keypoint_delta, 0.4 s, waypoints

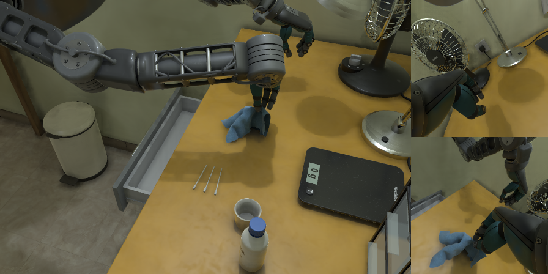R 130 572 681, 0 100 0, 33 0 94, 0, tips 14 37 124, 22 49 125, 4 49 125, -12 47 122. L 241 534 852, 14 99 7, -99 14 -3, 15, tips 15 -32 124, 21 -62 125, 4 -62 125, -12 -62 122. Base. Camera 1561, 0 71 70, 100 0 0

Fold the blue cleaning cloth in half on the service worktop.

R504512504499501500500500500t502511496i499493497m500498499r500500500 L500500500496500500505499500t500500500i500500500m500500500r500500500
